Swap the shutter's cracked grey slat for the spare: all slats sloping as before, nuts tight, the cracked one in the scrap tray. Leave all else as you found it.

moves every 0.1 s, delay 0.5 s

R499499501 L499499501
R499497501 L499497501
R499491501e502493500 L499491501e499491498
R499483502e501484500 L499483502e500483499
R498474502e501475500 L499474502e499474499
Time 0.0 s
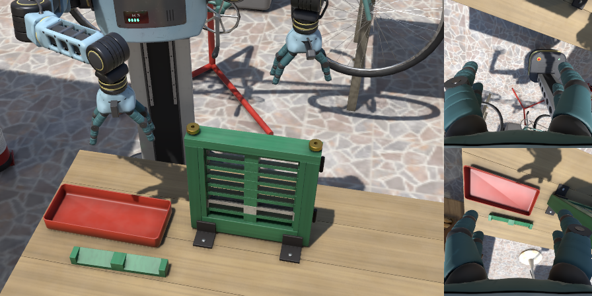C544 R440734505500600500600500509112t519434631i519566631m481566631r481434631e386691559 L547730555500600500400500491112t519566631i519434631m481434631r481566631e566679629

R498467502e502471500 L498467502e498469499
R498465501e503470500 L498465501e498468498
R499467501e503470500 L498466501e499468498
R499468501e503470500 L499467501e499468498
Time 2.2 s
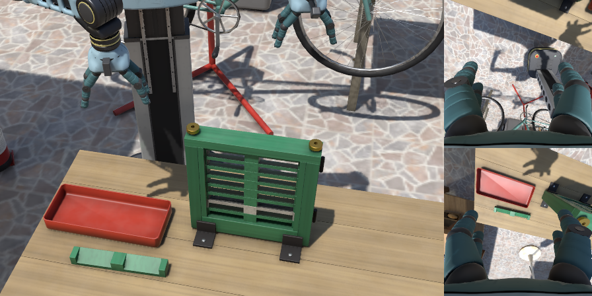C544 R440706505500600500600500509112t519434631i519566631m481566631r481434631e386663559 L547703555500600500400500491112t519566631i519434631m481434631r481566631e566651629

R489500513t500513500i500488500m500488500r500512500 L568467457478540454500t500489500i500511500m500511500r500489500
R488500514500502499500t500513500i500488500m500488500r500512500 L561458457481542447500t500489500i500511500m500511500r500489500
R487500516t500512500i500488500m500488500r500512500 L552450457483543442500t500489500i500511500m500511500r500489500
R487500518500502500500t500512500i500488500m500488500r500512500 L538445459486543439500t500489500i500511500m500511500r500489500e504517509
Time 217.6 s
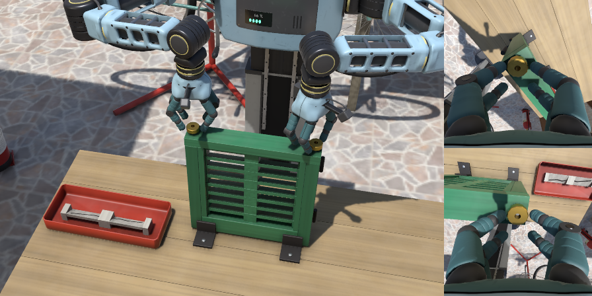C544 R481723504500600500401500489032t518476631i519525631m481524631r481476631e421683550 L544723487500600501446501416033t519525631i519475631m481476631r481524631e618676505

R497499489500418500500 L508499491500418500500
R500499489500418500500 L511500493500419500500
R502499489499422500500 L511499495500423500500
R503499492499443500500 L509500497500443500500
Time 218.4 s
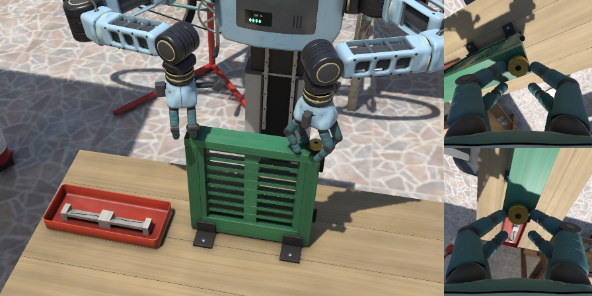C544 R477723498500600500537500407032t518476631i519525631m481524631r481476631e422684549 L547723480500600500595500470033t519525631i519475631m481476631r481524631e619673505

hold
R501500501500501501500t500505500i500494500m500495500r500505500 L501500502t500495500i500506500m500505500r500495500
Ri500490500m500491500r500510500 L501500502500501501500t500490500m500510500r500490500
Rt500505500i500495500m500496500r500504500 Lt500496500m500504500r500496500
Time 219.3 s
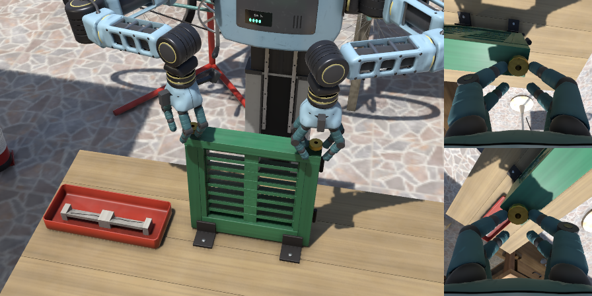C544 R477723496500600500555500416026t518479631i519521632m481518631r481481631e423684548 L548723480500600500599500490026t519521631i519478632m481481631r481519631e620673506

R498499512500565500500t500516494i500474489m500487494r500512494 L491499507499565500500t500492498i500512496m500499500r500500501
R500499513500572500500e495498506 L491499509500573500500t500491497i500514495m500500501r500500501e493500497
R503499514500576500500e497497504 L493500511500575500500t500489497i500517495m500503499r500497499
R505499513500577500500m500490495 L495500513500577500500t500487496i500519493m500506497r500494497
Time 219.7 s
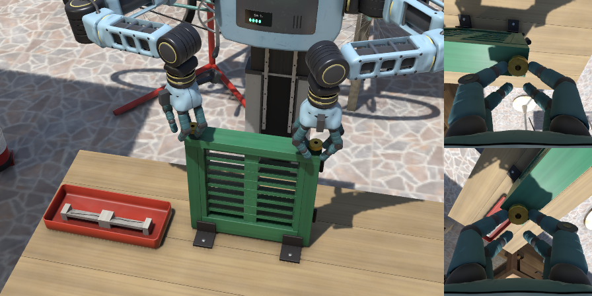C544 R477723497500600500548500412024t518480631i519521631m481512629r481489629e423684548 L547723480500600500598500482025t519520631i519479631m481489629r481512629e619674506

R507499512500577500500 L497499514500577500500t500486495i500521492m500507496r500493496
R509499510500577500500 L500499514500577500500t500485494i500523490m500509495r500491495
R511499508500577500500 L502499514500577500500t500484494i500524490m500509495r500491495
R512499506500577500500 L505499513500577500500
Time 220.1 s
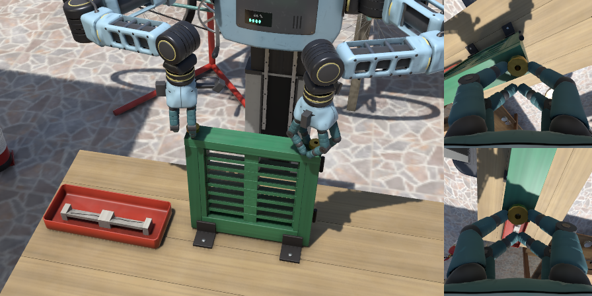C544 R477724500500600500484500401023t518480631i519520631m481506627r481494627e421684550 L545723482500600500566500425025t519520631i519479631m481492628r481508628e618674505

R512499503500577500500 L507499512500577500500
R513499501500577500500e506496492 L509499510500577500500
R512499498500577500500 L511499508499577500500
R511499496499578500500 L512499506499577500500e511503505
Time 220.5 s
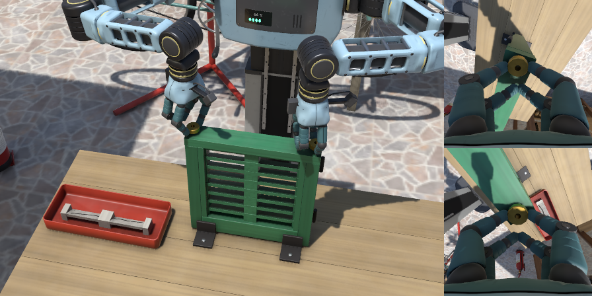C544 R479724503500600500416500445023t518480631i519520631m481506627r481494627e421684550 L543724485500600500489500401024t519520631i519480631m481494627r481506627e618675505

R510499494499578500500 L513499503500577500500e511502505
R508500492499577500500 L513499501500576500500e510501505
R506500490500577500500 L512499498500576500500
R503499490500577500500 L512500496500577500500
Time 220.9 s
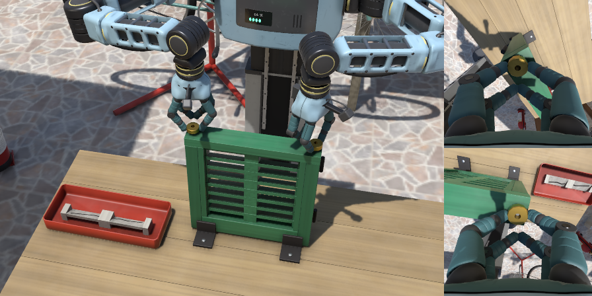C544 R482724504500600501403500524023t518480631i519520631m481506627r481494627e423683548 L545724489500600501420500441024t519519631i519480631m481494626r481506627e620677506

R501499489500577500500 L510500493500577500500
R498499489500577500500 L509499491500577500500
R496499490500577500500 L506499490499577500500
R493499491500577500500 L504499489499577500500
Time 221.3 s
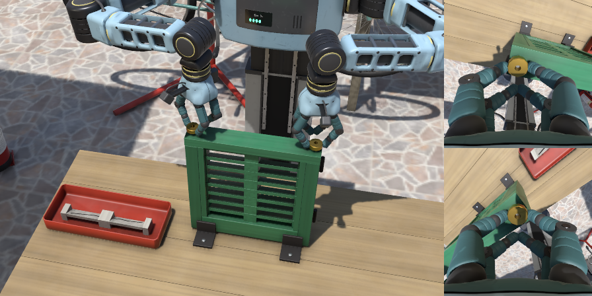C544 R485724501500600500452500588023t518480631i519520631m481506627r481494627e425682546 L549724490500600500402500519024t519519631i519480631m481494626r481506627e623677507

R491499493500577500500 L501499489499577500500e498499499
R490500495500577500500 L499499488500577500500
R489499497500577501500 L496499489500577500500
R489499499500574501500 L494499490500573500500
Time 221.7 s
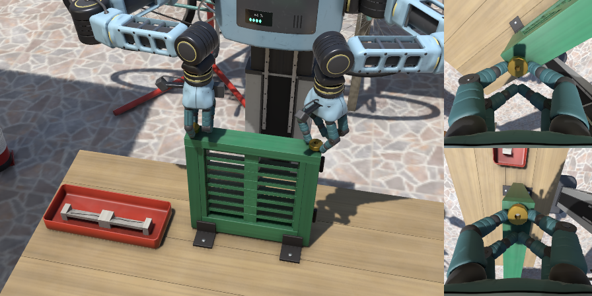C544 R486724498500600500532500595023t518480631i519520631m481506627r481494627e427682544 L552724487500600500447500585024t519520631i519480631m481494626r481506627e625679508

R491499501500554500500 L495499494500554500500
R495499501500532500500
hold
hold
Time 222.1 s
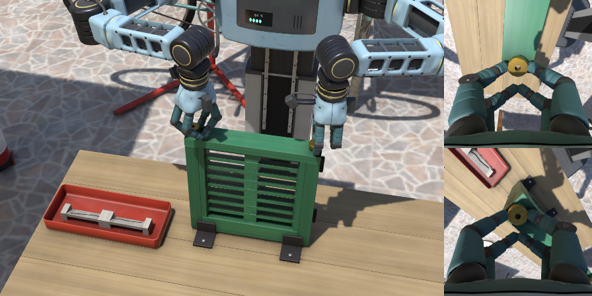C544 R483724495500600500591500540023t518480631i519520631m481506627r481494627e426682545 L553724484500600500527500596024t519520631i519480631m481494626r481506627e624679508

hold
hold
Rt500512496i500481493m500493497r500507497 Lt500488496i500518493m500507497r500493497
R500499502499497500500t500504499i500493498m500498499r500502499 L500499501500498501500t500496499i500506498m500502499r500498499
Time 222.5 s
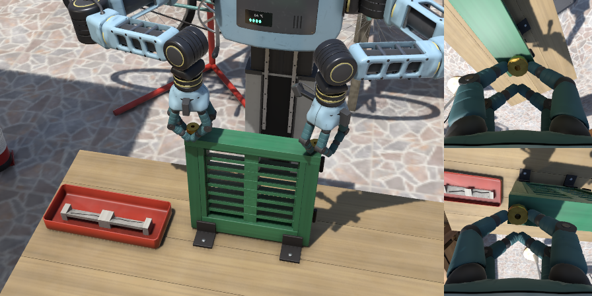C544 R481724494500600500599500486023t518480631i519520631m481506627r481494627e425682546 L552724481500600500574500568024t519519631i519480631m481494626r481506627e623679507

R502499502499488500500t500499500i500501500m500501500r500499500 L501499502500488501500t500501500i500499500m500499500r500501500
R504499502500475500500t500497500i500503500m500503500r500497500 L502499504500475500500t500503500i500497500m500497500r500503500
R507499502500456500500t500495500i500505500m500505500r500495500 L503499507500456500500t500505500i500495500m500495500r500505500
R509500503500439500500t500495500m500512502r500488502e504497495 L504500510500440500500t500505500i500495500m500488502r500512502
R511500505500428500500t500498500i500502499m500513503r500487503 L504500512500428500500t500502500i500499500m500487503r500513503
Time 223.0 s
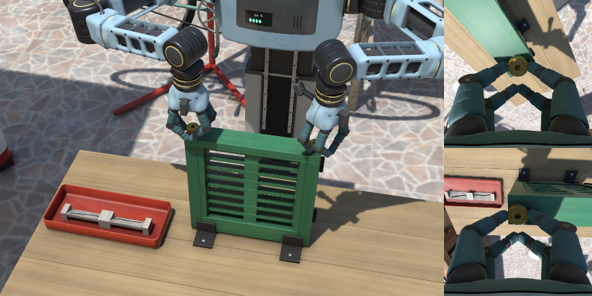C544 R481724494500600500599500484024t518480631i519520631m481506627r481494627e425682546 L551724481500600500575500566025t519520631i519479631m481494627r481506627e623679507

R511500508500422500500t500501500m500511503r500489503 L502500514500422500500t500499500m500489503r500511503e503497502
R510499510500420500500m500507502r500493502 L500499514500420500500m500493502r500507502e501495501
R507499512500419500500m500504501r500495501 L497499514500419500500m500495502r500504501e499494500
R504499513500419500500m500503501 L494499512500419500500r500503501
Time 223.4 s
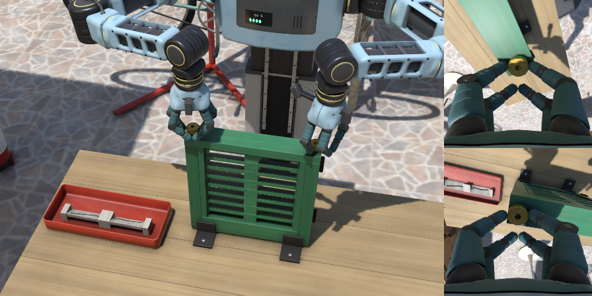C544 R482724495500600500598500522033t518475631i519525632m481512627r481488628e426682545 L552724483500600500545500589034t519525631i519475631m481488627r481512628e624679508

R502500514500419500500 L492500511500418500500
R499500514500419500500 L490499509500418500500
R497500513500418500500 L488500507500419500500
R494499512500418500500 L487500504500419500500
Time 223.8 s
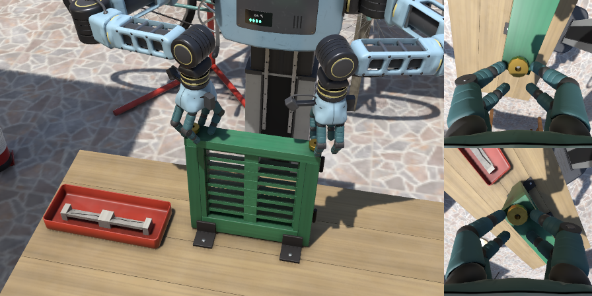C544 R485724497500600500558500582033t518475631i519525631m481522630r481478630e426682544 L553724486500600500474500596033t519524631i519475631m481478630r481522630e625678508

R492499511500418500500 L487500501500419500500e487495494
R490499509500419500500 L488499498500419500500e489493495
R489500507500419500500 L489499496500419500500
R488500504500419500500 L491499493500418501500
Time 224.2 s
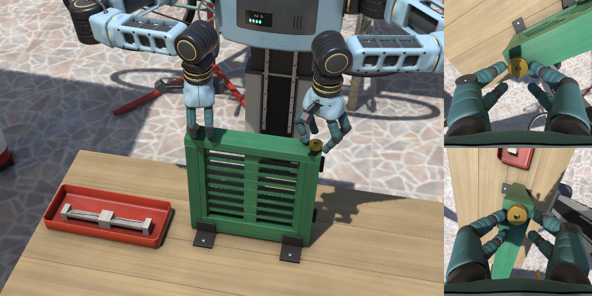C544 R486724501500600500475500597033t518476631i519525631m481524631r481476631e425683546 L550724489500600500409500541033t519524631i519475631m481476631r481524631e623678507

R488500501500418500500 L492500492500418500500
R488499498500418500500 L495500490500418500500
R489499495500418500500 L497500489500419500500
R490499493500419500500e498497502 L500499488500419500500
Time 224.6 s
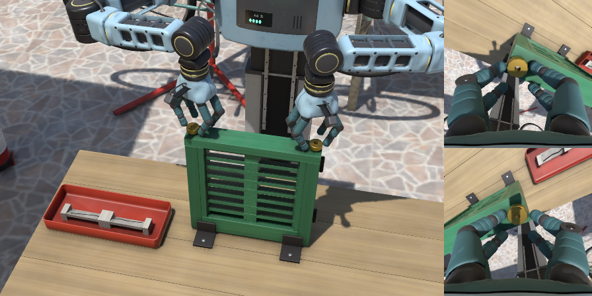C544 R483724503500600500409500542033t518476631i519525631m481524631r481476631e423683549 L546724489501600500410501457033t519524631i519475631m481476631r481524631e620676506

R492500492500419500500 L503499488500419500500e499496500
R494500490500419500500 L506499489500419500500e501495501
R497499489500418500500 L508499491500419500500e503493502
R500499488500418500500 L510500493500419500500e506496503
